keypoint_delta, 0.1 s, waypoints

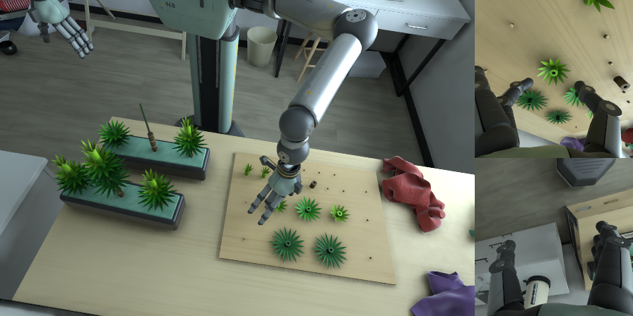R -512 552 771, 0 100 0, 95 0 -32, 126, tips 0 -75 145, 23 74 147, 0 74 147, -23 74 147. L 192 737 335, 8 99 -12, 79 1 61, 68, tips 0 44 145, 23 -103 129, 0 -42 147, -23 -102 129. Base. Camera 805, 7 84 55, 100 -8 0

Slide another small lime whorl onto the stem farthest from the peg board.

R500500500500500500500500500t500500500i500500500m500500500r500500500 L499500499502500504494500500t500501500i500500500m500500500r500501500 B500500500
